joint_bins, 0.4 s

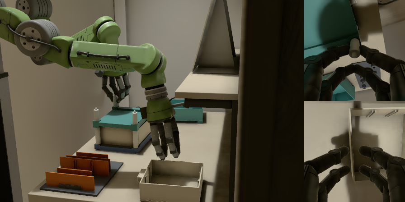R joints -7 12 39 34 146 85 -106, 626 -171 73, 24 -13 -96, 0 -99 13, 14, tips 18 -15 147, 18 15 147, -18 15 146, -18 -15 147. L joints -16 -18 20 111 111 145 112, 372 164 135, 7 17 -98, -93 37 0, 9, tips 19 12 145, 18 -12 145, -18 -4 146, -18 5 146. Torso joints 818. Base. Camera 794 -1053 447, -23 94 -25, 97 23 -2

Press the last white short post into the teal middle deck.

128 139 110 121 134 109 138 11 128 132 128 128 123 128 128 124 128 128 132 128 128 128 126 128 130 125 130 23 128 149 139 128 99 146 128 97 150 128 158 149 128 128 128 128
